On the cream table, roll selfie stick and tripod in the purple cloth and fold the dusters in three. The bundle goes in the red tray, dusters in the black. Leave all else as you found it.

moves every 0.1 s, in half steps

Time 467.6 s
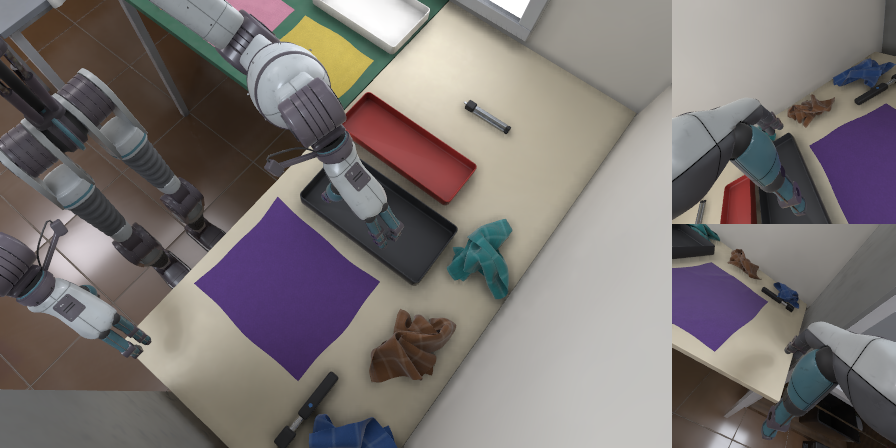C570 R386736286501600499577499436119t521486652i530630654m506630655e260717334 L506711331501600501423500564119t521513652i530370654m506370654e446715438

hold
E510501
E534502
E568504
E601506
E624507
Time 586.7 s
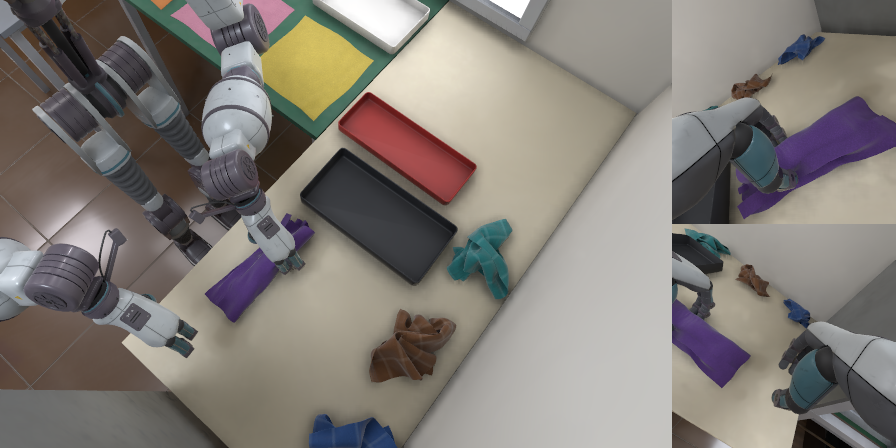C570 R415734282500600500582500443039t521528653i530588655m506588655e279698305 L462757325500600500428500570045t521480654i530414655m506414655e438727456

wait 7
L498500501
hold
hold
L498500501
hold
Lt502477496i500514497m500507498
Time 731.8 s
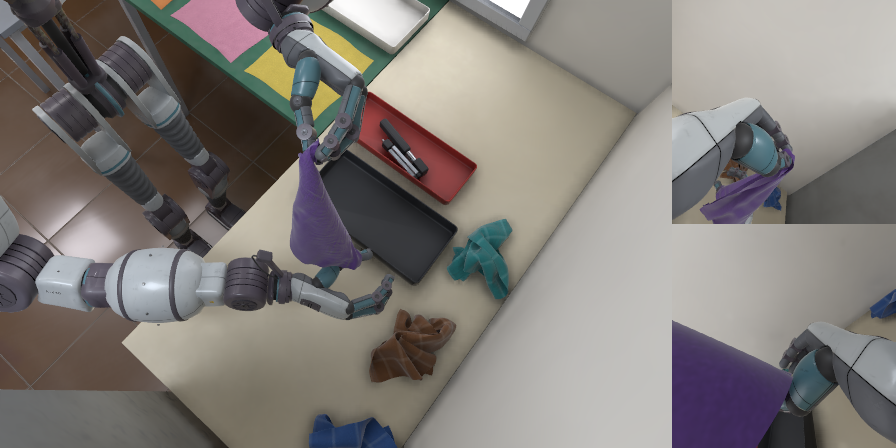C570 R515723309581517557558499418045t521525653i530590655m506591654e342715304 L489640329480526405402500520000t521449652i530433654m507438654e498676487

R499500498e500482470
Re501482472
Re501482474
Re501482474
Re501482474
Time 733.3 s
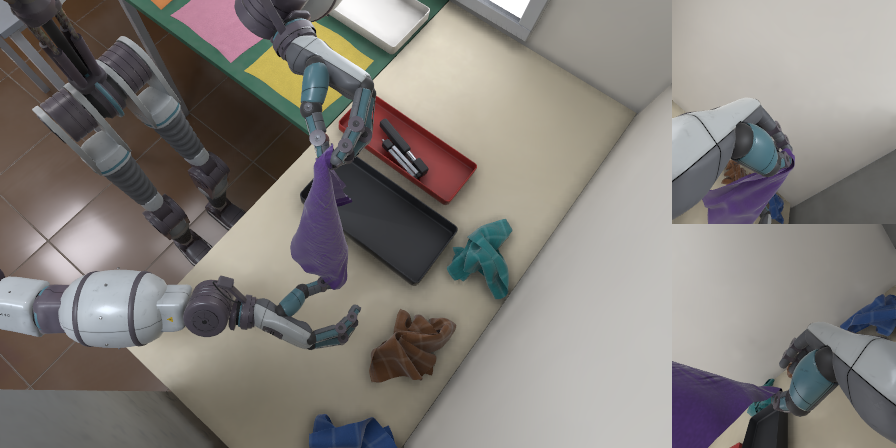C570 R499723294583518552553499415045t521525653i530590655m506591654e324707294 L494640327488526404401500512000t521449652i530433654m507438654e497679482

R454498465502506499500e456492501 L514500491500490500500
R458498477502508499500e460504514 L514498486500488500500
R465498497500512500500e465522538 L517500481500484500500
R470496511499516498500e469536557 L517500477498480501500
R475488519499518498500e474542571 L519496474497478499500
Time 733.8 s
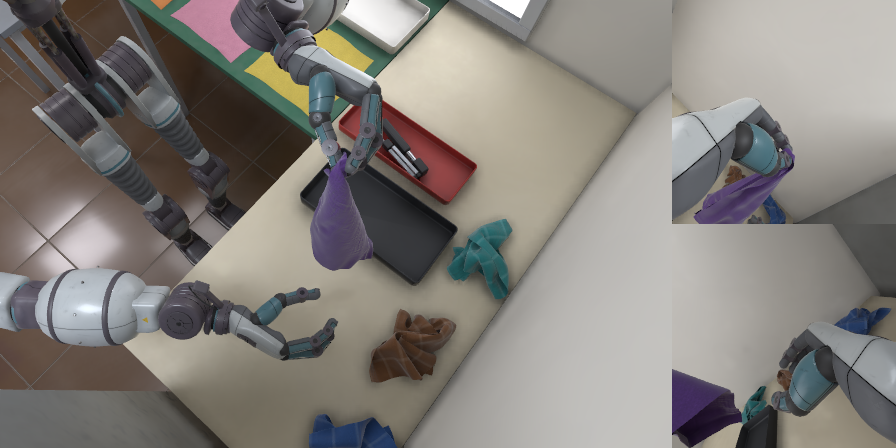C570 R488722289588517544545499411045t521525653i530590655m506591654e314709299 L499640324499525403400500501000t521449652i530433654m507438654e497684472

R474490524501518497500e477542578 L520498472497476499500
R476490521501518497500e480540581 L520498472497476499500
R476492521501518497500e482538583 L519500470498476501500
R476492521499518498500e485538584 L520500472500478500500
R474492524499518498500e486536588 L520500472500478500500
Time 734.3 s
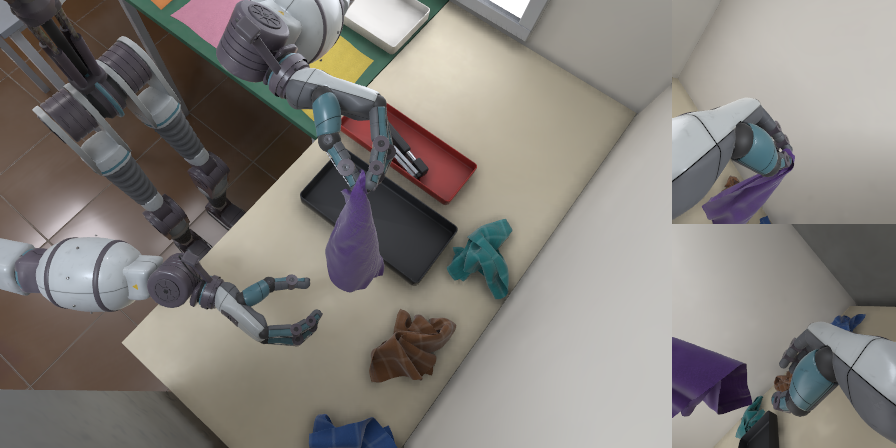C570 R482720293593516532532500405045t521525653i530590655m506591654e309719318 L504640317517524404401500483000t521449653i530433654m507438654e494691455

R476490523499518498500e491532588 L520498472497476499500
R476488521501518497500e493530589 L520496472497476499500
R476492521502518499500e495528593 L519502470498476501500
R476494521502518499500e497524594 L519502470500478500500
R478488523499516498500 L519496470497478499500
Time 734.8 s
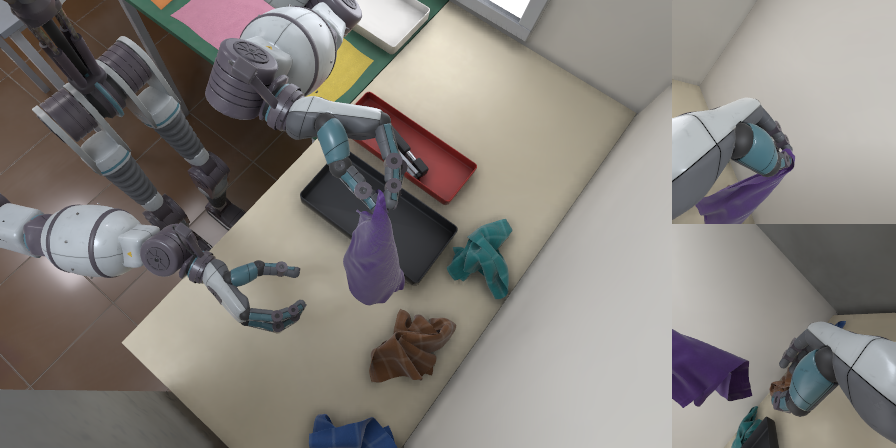C570 R475717298598515515515500401045t521525653i530590655m506591654e307726340 L511639310537522410407500463000t521449653i530433654m507438654e491694438

R476492521499516498500 L520498472497478499500
R474496524499518498500 L520504472498476501500e490500436
R476490521501518497500e504512596 L520496472500476500500
R479490518501516497500e501506568 L519496474499480498500
R484492514499512498500e497502539 L514498478499484498500
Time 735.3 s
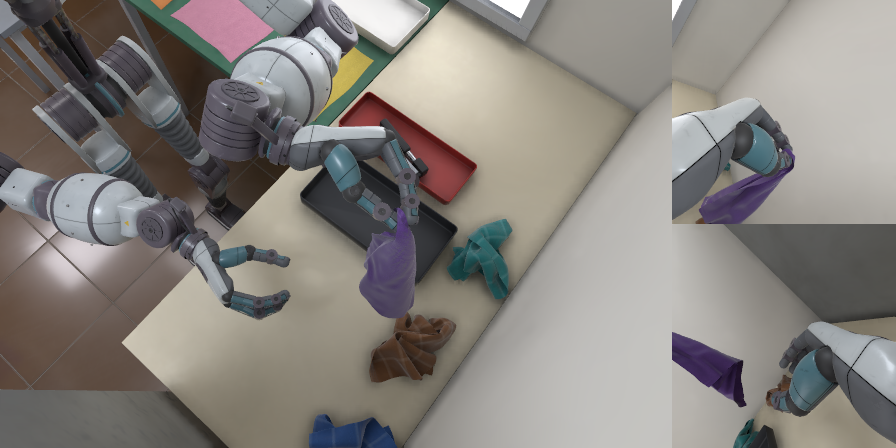C570 R469714302599514501501500400045t521525653i530590655m506591654e307728361 L516639303553521418416500446000t521449653i530433654m507438654e489693422

R490498508500508500500e497500522 L508502487
R497498503e501500510
Re501500502
hold
L502500499
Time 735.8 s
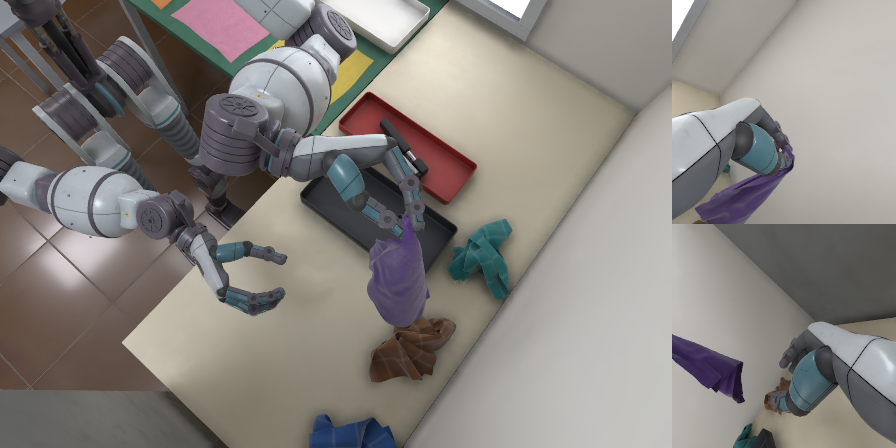C570 R467714303599514497497500400045t521525653i530590655m506591654e307728364 L518639302556521420418500442000t521449653i530433654m507438654e488693419

hold
hold
L500502500
hold
hold
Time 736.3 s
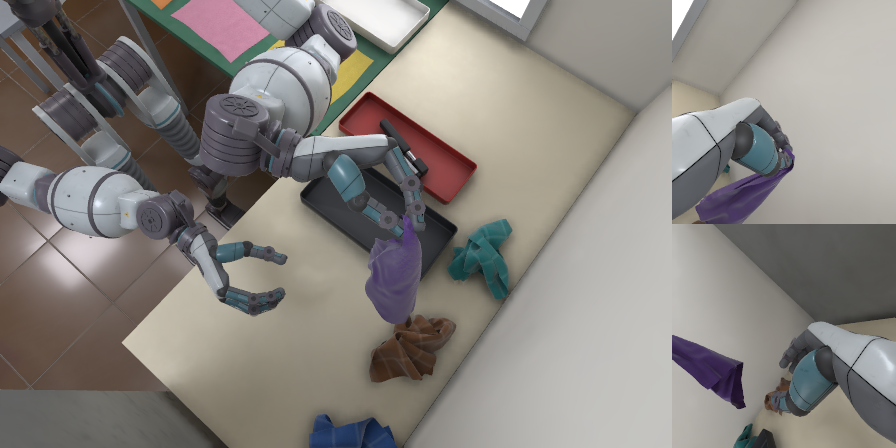C570 R467714303599514497497500400045t521525653i530590655m506591654e307728364 L518639301556520420418500442000t521449653i530433654m507438654e488693419

L502500499
hold
hold
hold
hold
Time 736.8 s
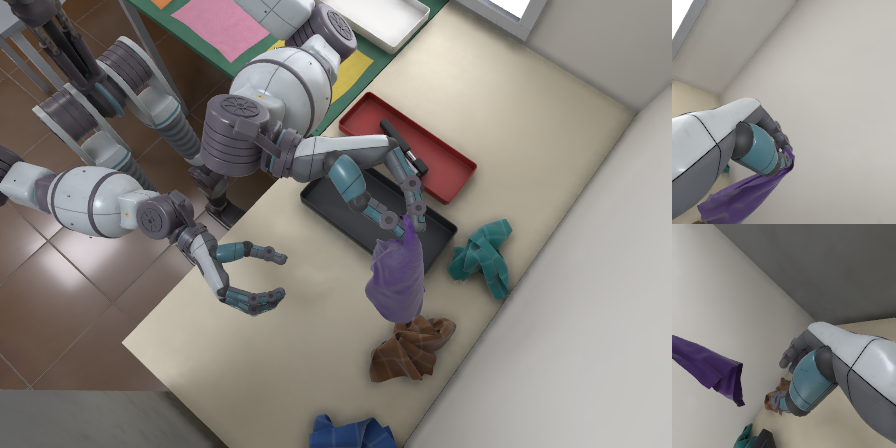C570 R467714303599514497497500400045t521525653i530590655m506591654e307728364 L518639301556520420418500442000t521449653i530433654m507438654e488693419

hold
hold
hold
hold
hold
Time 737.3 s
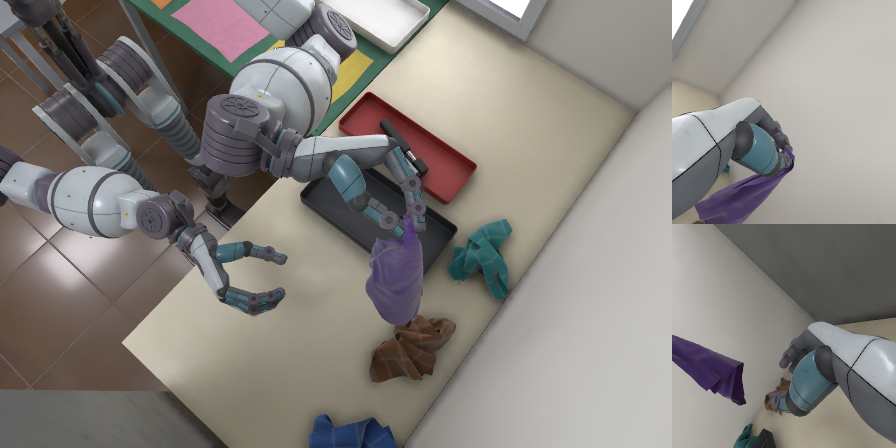C570 R467714303599514497497500400045t521525653i530590655m506591654e307728364 L518639301556520420418500442000t521449653i530433654m507438654e488693419

hold
hold
hold
hold
hold
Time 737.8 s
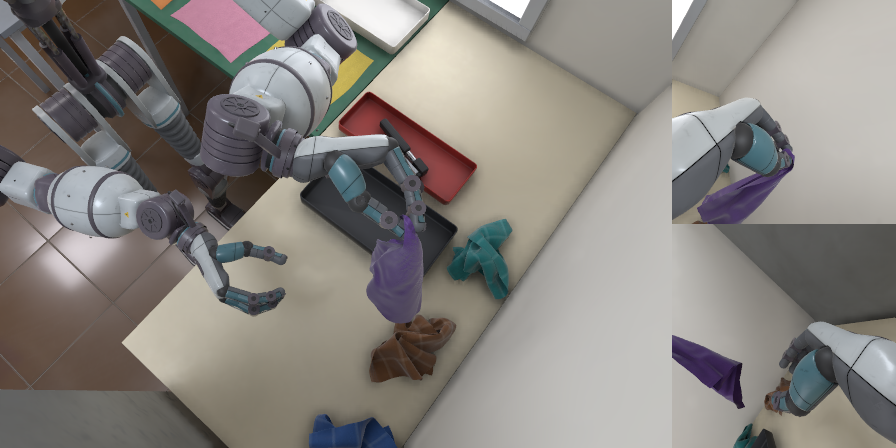C570 R467714303599514497497500400045t521525653i530590655m506591654e307728364 L518639301556520420418500442000t521449653i530433654m507438654e488693419

hold
hold
hold
hold
hold
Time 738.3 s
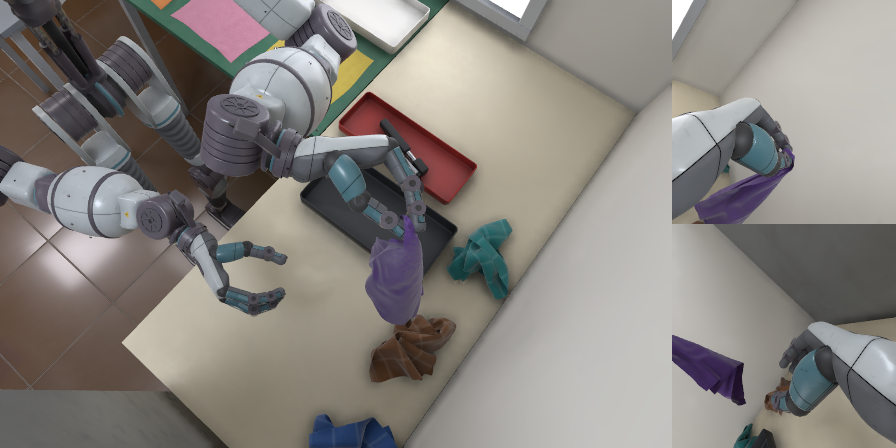C570 R467714303599514497497500400045t521525653i530590655m506591654e307728364 L518639301556520420418500442000t521449653i530433654m507438654e488693419

hold
hold
hold
hold
hold
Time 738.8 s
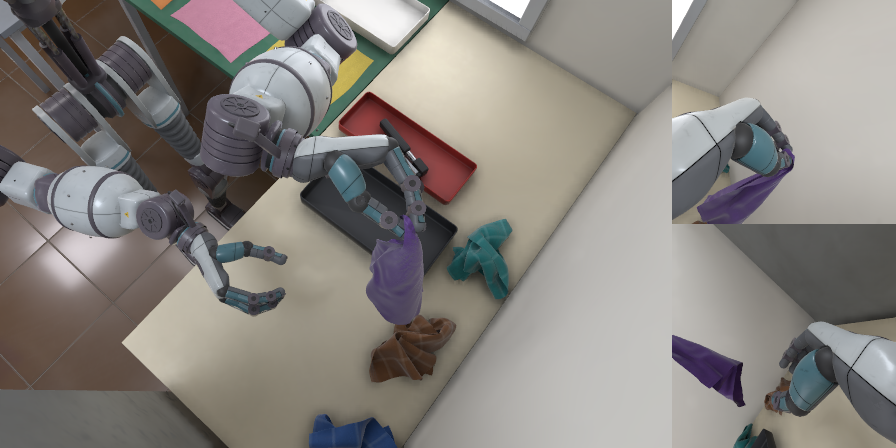C570 R467714303599514497497500400045t521525653i530590655m506591654e307728364 L518639301556520420418500442000t521449653i530433654m507438654e488693419

hold
hold
hold
hold
hold
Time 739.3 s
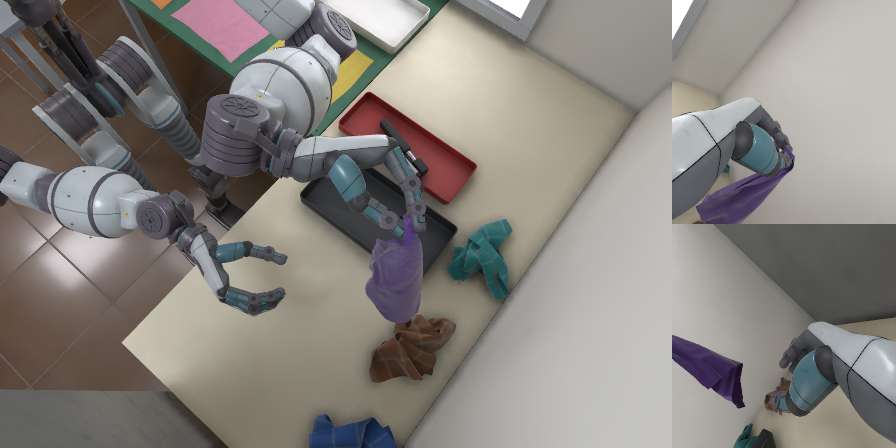C570 R467714303599514497497500400045t521525653i530590655m506591654e307728364 L518639301556520420418500442000t521449653i530433654m507438654e488693419

hold
hold
hold
hold
hold
hold
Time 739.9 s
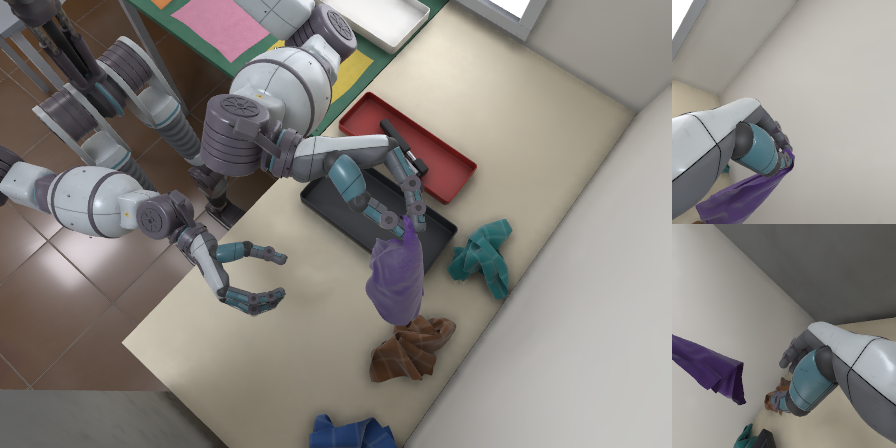C570 R467714303599514497497500400045t521525653i530590655m506591654e307728364 L518639301556520420418500442000t521449653i530433654m507438654e488693419

R504500501505498496500
R508498499511494494500t501501500m500499500
R514498497518490490500
R517498494521486486500i500499500
R518500496524484485500t500502500i500498500e495494444
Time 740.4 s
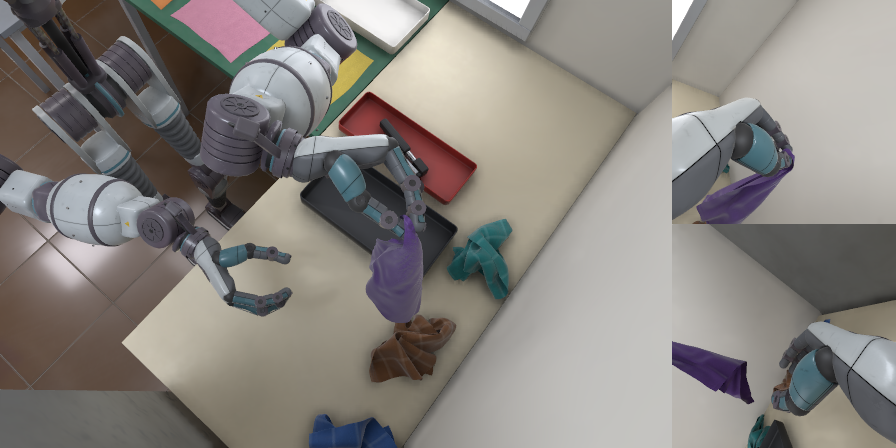C570 R470714303600505506505512401044t522526653i530590655m506590654e307728359 L518639301556520420418500442000t521449653i530433654m507438654e488693419

R518498496524484485500t500506500i500496500m500499500e496492440
R520496495524486485500t500500501i500499500m500500501e499492443
R520500495524486485500t500503500i500498500m500498500e501494449
R520500497524484485500t500498500i500501500m500499500
R520500497524484485500
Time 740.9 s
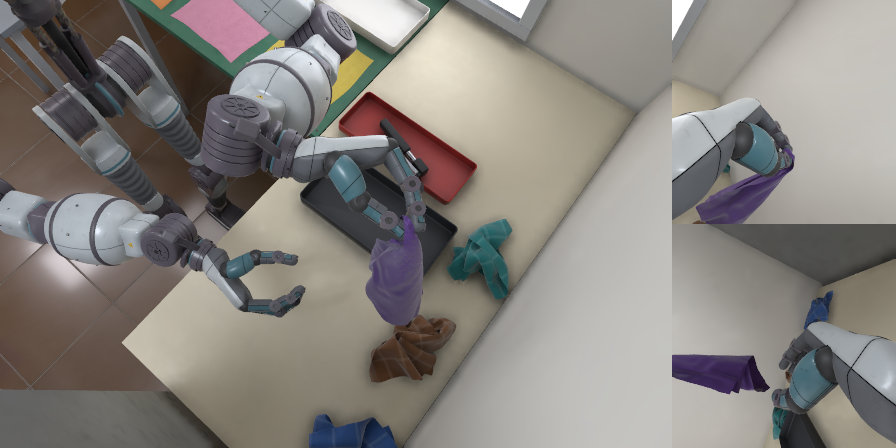C570 R475713303598489519522531408039t522529653i530588655m506589654e307727346 L518639301556521420418500442000t521449653i530433654m507438654e488693420

R520496497524484485500
R520498497525486487500m500499500
R520500497525486487500
R520498497524484485500t500501500i500499500e513494466
R520498497524484485500t500503500i500498500 L500500500
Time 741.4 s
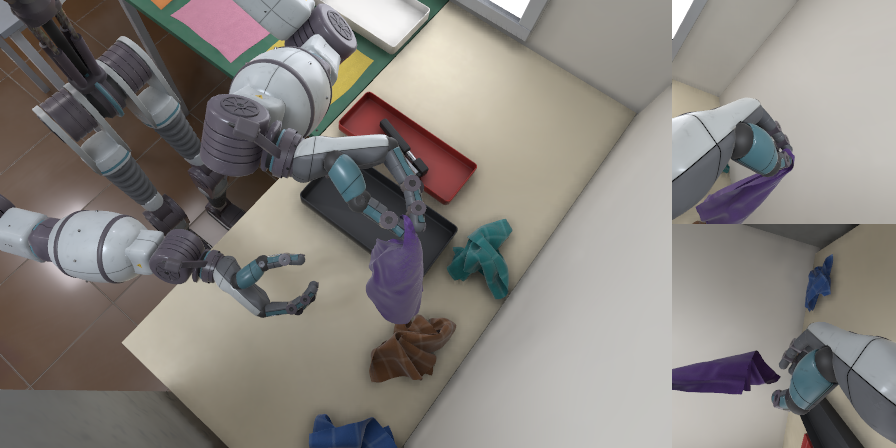C570 R481711302592471528539546420040t521528653i530588655m506588654e310725335 L518639301556520420418500442000t521449653i530433654m507438654e488693419

R520498497524484485500t500501500i500499500
R521500499524486485500t500503500i500498500m500499500
R521500499524486485500t499500500i500499500
R521500499524484485500i499500500
R523498498524484485500t500499500i500501500
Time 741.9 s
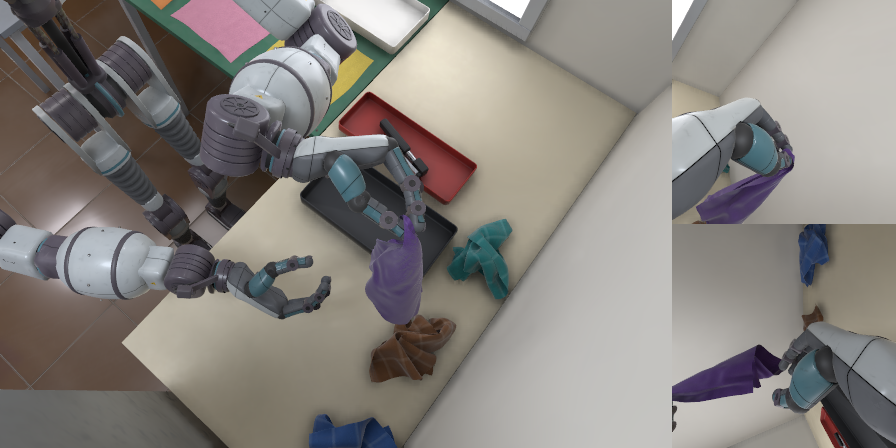C570 R486710302582453531555555438037t521530653i529586654m506587654e314723325 L518639301556520420418500442000t521449653i530433654m507438654e488693419

R522498496524484485500
R522498501524484485500t500501500i500499500m500499500e524480443
R521498499523486486500t500503500i500498500e526474436
R521500499523486488500t500501500i500499500
R518500498519488489500
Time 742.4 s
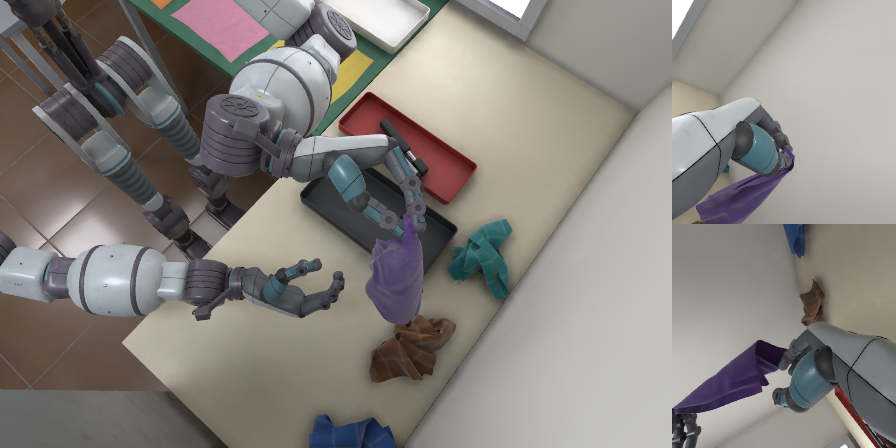C570 R490709302572438530568558456034t521531653i530585655m506586654e320718311 L518639301556520420418500442000t521449653i530433654m507438654e488693419

R512500498514490493500t500499500
R506500500507496495500
hold
R501500502500500500500
hold
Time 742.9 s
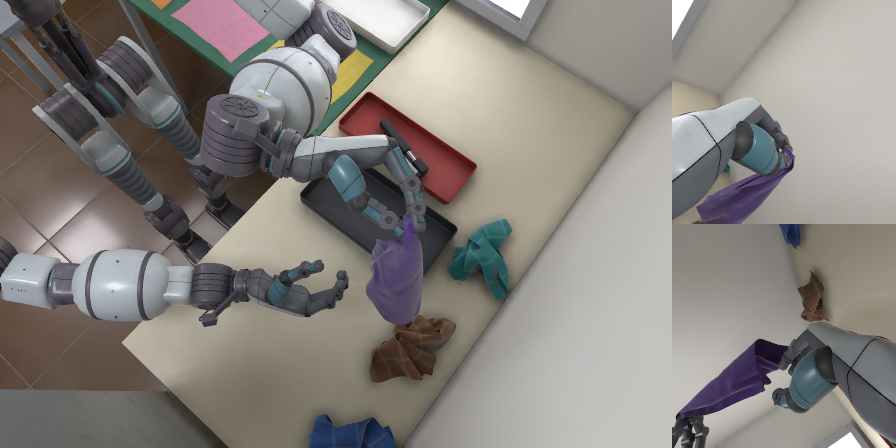C570 R492709302568433528572558463035t521530653i530586655m506586654e323716307 L518639301556520420418500442000t521449653i530433654m507438654e488693419

R500500500
hold
hold
hold
R507496502504496501500m500499500
R515494501509492501500t500503500i500498500e514482467
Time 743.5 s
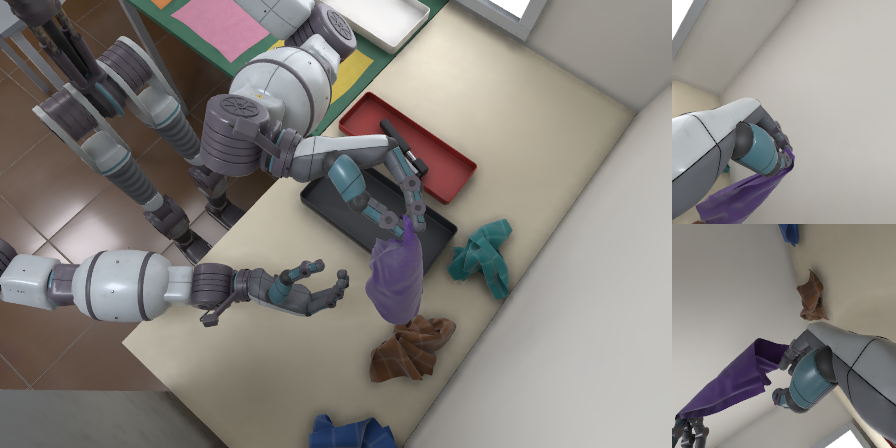C570 R492709302568433528573559464035t521530653i530586655m506586654e323715306 L518639301556520420418500442000t521449653i530433654m507438654e488693419

R526490501516490503500t500501500i500499500e524472449
R530490502520486503500t500502500i500499500e532464440
R534488505520484503500t501507499i500495499m500497500e539458435
R535484503520484503500t500502500i500497500e542452432
R536486504520484503500t500502500m500499500e546448433
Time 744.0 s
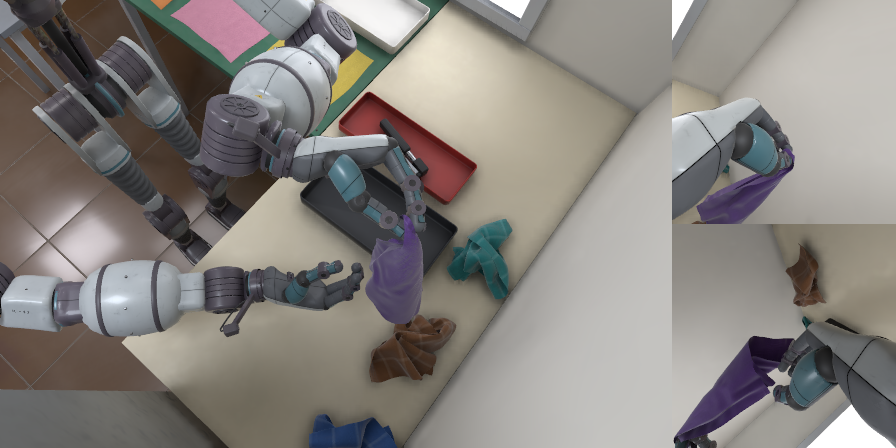C570 R500705303566429524575565485026t522536653i530581654m506583654e331707292 L518639301556520420418500442000t521449653i530433654m507438654e488693419

R533488503520484503500t500505499i500497499m500498499e546448437
R531484504518488502500t500499500i501500500m499500500e541454449
R527484503511490502500t500502500i500498500m500499500
R523486505505494502500t499497501i500502501m500500501
R518482502t499500500i499500500e519486487
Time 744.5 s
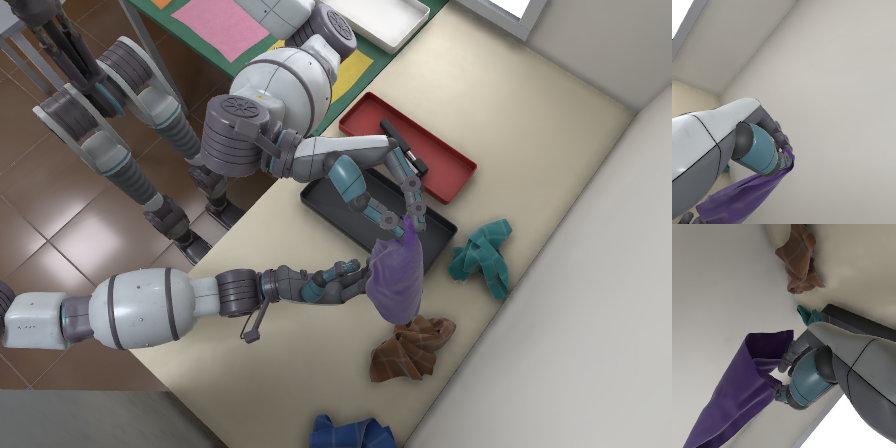C570 R507702304566428522574567499025t522536653i530580654m506582654e341697281 L518639301556520420418500442000t521449653i530433654m507438654e488693419

R515482505t500498500i500501500m500499500e516490490
R516480503500500500500e516490490
R517482505e515492495
R516484503e515492495
R513484502e511494496
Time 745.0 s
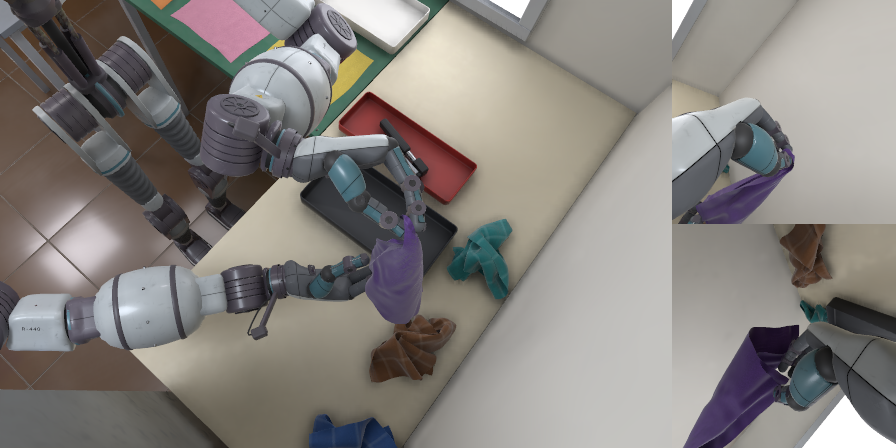C570 R511697305565428522574567499026t522535653i530581654m506581654e345695280 L518639301556520420418500442000t521449653i530433654m507438654e488692419

R510492503
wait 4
R500500500
hold
Rt500499500i500501500
Rt500506499i500497499m500498499
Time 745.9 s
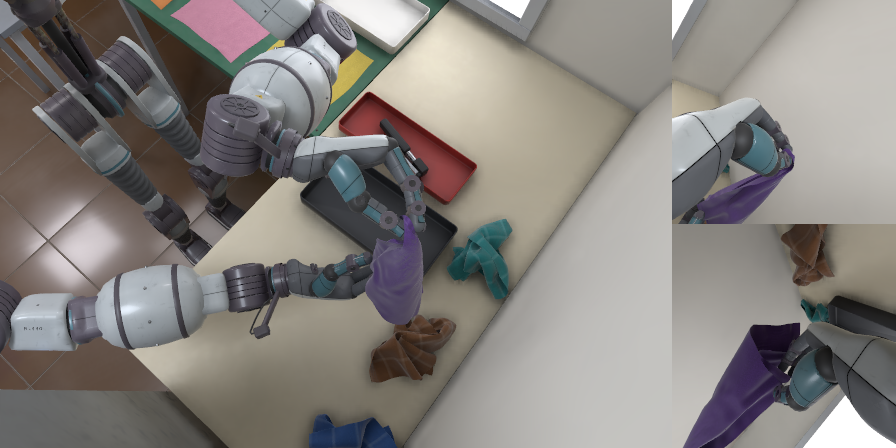C570 R512696305566428522574567499026t522535653i530581654m506581654e346695280 L518639301556520420418500442000t521449653i530433654m507438654e488693419

Rt501512497i500492498m500496499
Rt501517496i500490498m500495499
Ri500492498m500496499
Rt501508498i500495499m500496499
Ri500496499m500497499
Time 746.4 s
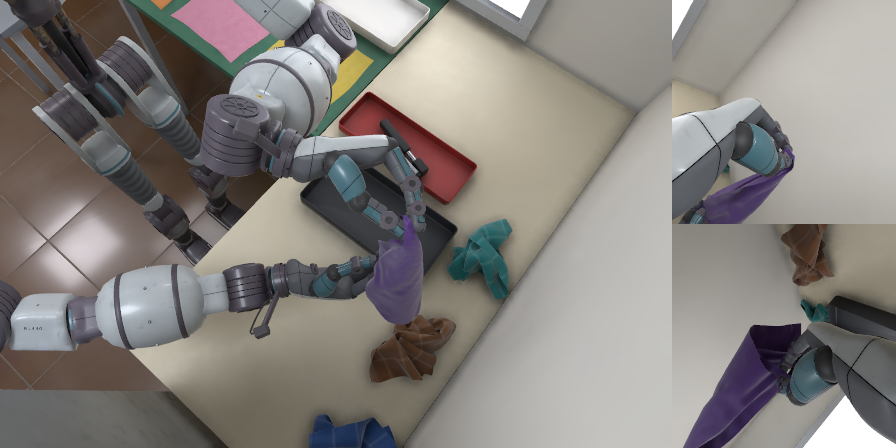C570 R512696305566428522574567499002t523551649i530571652m506576653e346695280 L518639301556520420418500442000t521449653i530433654m507438654e488693419

Rt500503499m500497499
Rt500504499i500496499m500497500
hold
Rt500505499i500495499
R500502500m500498500
Rt500506499i499494499
Ri499493498m500498500
Rt501507498m500498500
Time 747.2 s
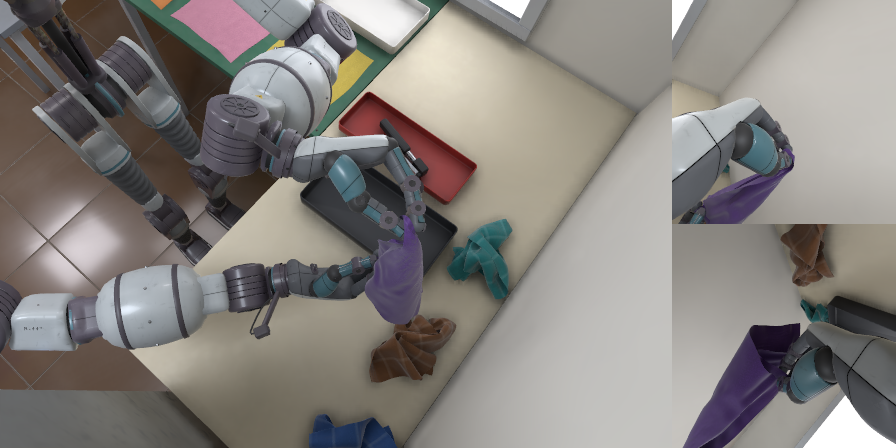C570 R512696305566428522574567499000t522552650i530570653m506570652e346695280 L518639301556520420418500442000t521449653i530433654m507438654e488693419

Rt501508497i500492497m500497499
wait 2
Rm500499500
R500500500498502501500 L497500499501502502500
R502500499494506500500 L490502497503506501500
R503500501485510501500 L483504493505512502500
R504500501479516501500 L475506490508520504500
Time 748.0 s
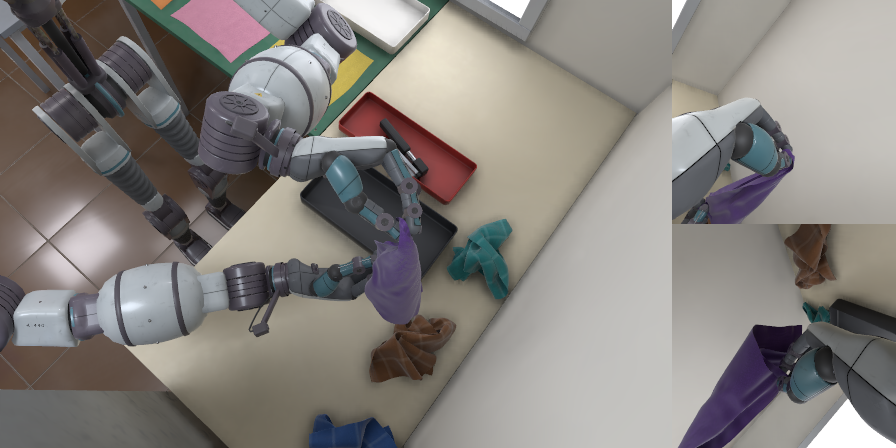C570 R512696305567429523574567493000t522552650i530570653m506568652e345698283 L516640300553523418416501446000t521449653i530433654m507438654e488693420

R504500501477518502500 L473504488510524503500
R503502503477520502500 L471506489510526503500e514494521
R504500501477520500500 L470504487510526503500e516490520
R505504502477520500500 L470506487510526505500
R506498500477520500500 L470504487510526505500
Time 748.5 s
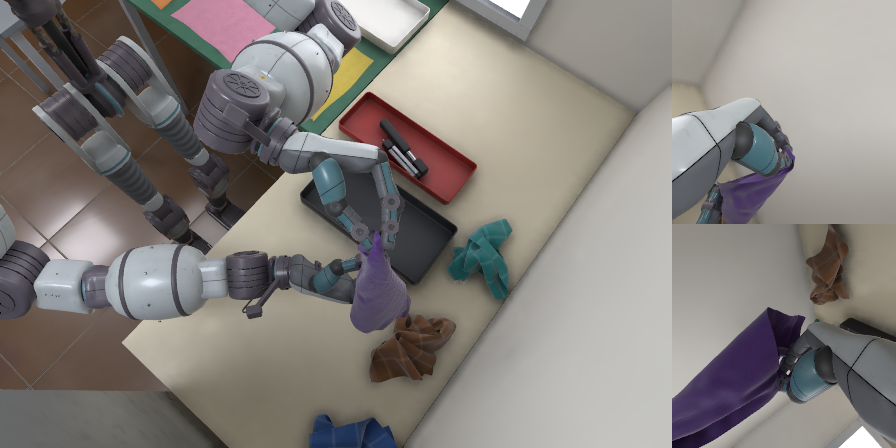C570 R514697306571434526571564470000t522552650i530570653m506568652e343714304 L509641297536530412407502463000t521449653i530433654m507438654e491692424

R504502501477520502500 L470506487510526505500
R503504501477520502500 L472508487511524502500
R503502501477520500500 L472504487510524503500e515484514
R504502501477520500500 L473506488510524503500
R506500498475520500500 L477504495510524503500
